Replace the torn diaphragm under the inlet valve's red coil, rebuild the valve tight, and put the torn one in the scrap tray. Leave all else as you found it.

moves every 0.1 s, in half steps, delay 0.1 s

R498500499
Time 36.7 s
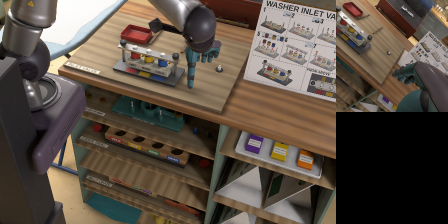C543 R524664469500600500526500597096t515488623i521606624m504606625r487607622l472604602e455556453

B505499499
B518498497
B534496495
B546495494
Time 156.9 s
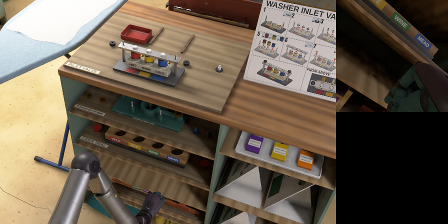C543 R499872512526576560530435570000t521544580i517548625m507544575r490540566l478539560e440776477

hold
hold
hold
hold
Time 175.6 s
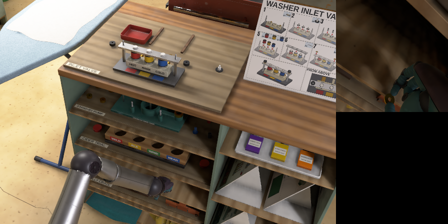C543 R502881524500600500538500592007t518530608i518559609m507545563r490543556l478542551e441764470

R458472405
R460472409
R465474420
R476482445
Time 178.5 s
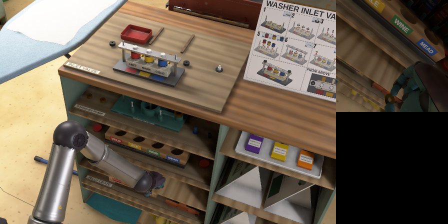C543 R494844504500600500538500592007t517530608i518558608m507545563r490543556l478542551e436723462

R498442499e499444502
R501442498e499444502
R501442498e500444500
R501444498e500444500
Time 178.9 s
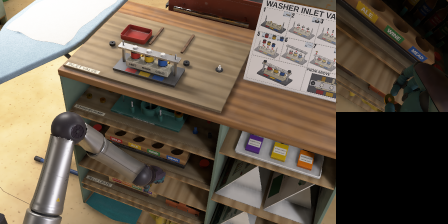C543 R494834504500600500538500592007t517530608i518558608m507545563r490543556l478542551e436712462

R500444500e500446500
R500444500e500446500
R498444499e500446500
R498444499e500444500
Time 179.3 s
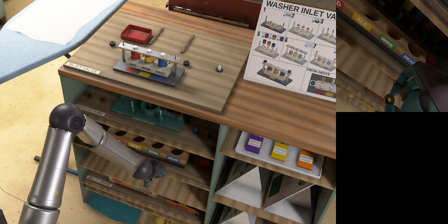C543 R494825504500600500538500592007t517530608i518558608m507545563r490543556l478542551e436703462

R500444497e502444501
R501442498e500442500
R501442498e500444500
R500442500e500444500
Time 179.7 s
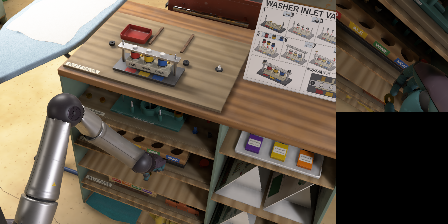C543 R494817504500600500538500592007t517530608i518558608m507545563r490543556l478542551e436697462

R500444500e499446502
R498446499e500446503
R500444497e500444503
R500442497e502442501
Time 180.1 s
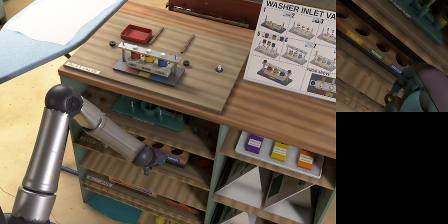C543 R494808504500600500538500592007t517530608i518558608m507545563r490543556l478542551e436686462

R501440498e500442500
R501440498e500442500
R500438500e498442499
R500440500e500442500
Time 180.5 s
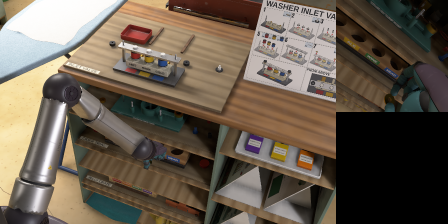C543 R494800504500600500538500592007t517530608i518558608m507545563r490543556l478542551e436679462

R498442499e500442500
R498444499e502444501
R500442497e500444500
R500442497e500444500
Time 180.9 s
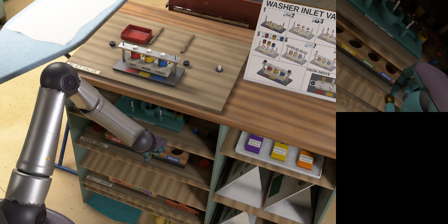C543 R494789504500600500538500592007t517530608i518558608m507545563r490543556l478542551e436668462

R501442498e500444500
R500444500e499446502
R500448500e500448503
R500454497t498504496i502491496e502452507
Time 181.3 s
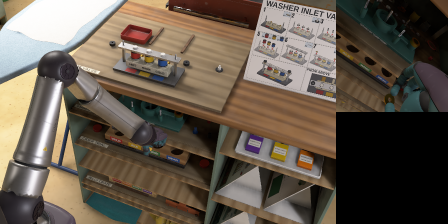C543 R494782504500600500538500592007t517530608i518558608m507545563r490543556l478542551e436661462

R500460497e503458510
R500470497e502468507
R501478498e500478503
hold
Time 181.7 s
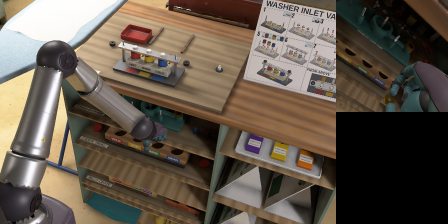C543 R494776504500600500538500592007t516530607i519558609m507545563r490543556l478542551e436653463

hold
hold
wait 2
R498496499
R498490499e500492500
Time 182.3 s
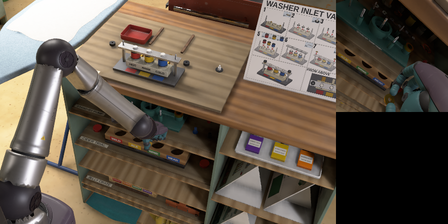C543 R494775504500600500538500592007t516530607i519558609m507545563r490543556l478542551e436653463

R498480499e500482500
R498468499e499470502
R501458498t501503497i501491494e500460503
R501448498e500450500
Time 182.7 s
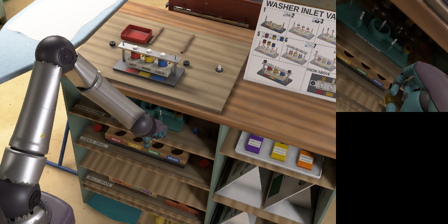C543 R494771504500600500538500592007t516530607i519558609m507545563r490543556l478542551e436649463

R501438498e500442497
R500432497e498436493
R498432499e498436493
R498436499e498440496
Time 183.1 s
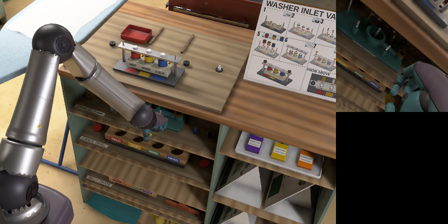C543 R494761504500600500538500592007t517530607i519558609m507545563r490543556l478542551e436639462

R498442499e500444500
R500444497e502444501
R501442498e502444501
R501440498e500442500
